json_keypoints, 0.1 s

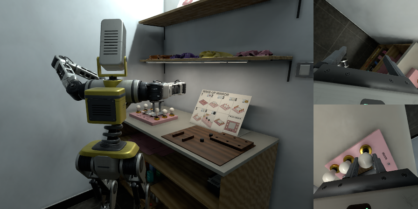R 538 -161 107, 0 0 -100, -46 89 0, 40. L 392 286 169, 12 32 -94, 94 -34 0, 110. Base. Camera -902 -377 493, 96 14 -22, 15 -99 -1
{"right": {"points": [538.6, -161.1, 226.5, 552.1, -188.0, 106.6, 524.2, -134.8, 106.5]}, "left": {"points": [378.2, 247.4, 281.5, 453.4, 263.8, 168.8, 331.2, 308.3, 168.8]}, "base": [0.0, 0.0, 0.000]}

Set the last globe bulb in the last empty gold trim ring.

{"right": {"points": [537.6, -161.2, 222.5, 550.2, -186.4, 102.6, 524.1, -136.7, 102.5]}}
